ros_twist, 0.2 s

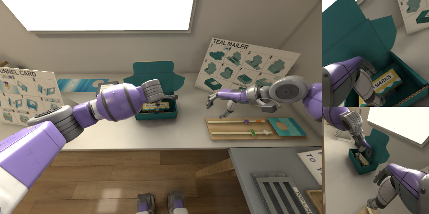R 403 -262 937, -8 18 -98, 82 57 4, 49, tips 15 14 125, 21 78 125, 4 79 125, -12 78 122. L 518 -10 867, 0 0 -100, -100 0 0, 70, tips 15 -4 124, 21 -89 126, 4 -89 125, -12 -90 122. Base. Camera 151 -5 1329, 59 -4 -80, -7 -100 0

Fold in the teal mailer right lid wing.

right_twist: {linear: {x: 0.155, y: 0.067, z: -0.005}, angular: {x: 0.38, y: 0.21, z: -0.53}}
right_gripper: {position: 0.044}
right_thumb: {thumb_x: 0.000, thumb_y: 0.009, thumb_z: 0.000}
right_index: {index_x: 0.000, index_y: -0.005, index_z: 0.000}
right_middle: {middle_x: 0.000, middle_y: 0.000, middle_z: 0.000}
right_ring: {ring_x: 0.000, ring_y: 0.000, ring_z: 0.000}
left_twist: {linear: {x: -0.001, y: -0.002, z: 0.038}, angular: {x: 0.00, y: 0.00, z: 0.00}}
left_gripper: {position: 0.070}
left_thumb: {thumb_x: 0.000, thumb_y: 0.000, thumb_z: 0.000}
left_index: {index_x: 0.000, index_y: 0.000, index_z: 0.000}
left_middle: {middle_x: 0.000, middle_y: 0.000, middle_z: 0.000}
left_ring: {ring_x: 0.000, ring_y: 0.000, ring_z: 0.000}
cmd_vel: {linear: {x: 0.000, y: 0.000}, angular: {z: 0.00}}
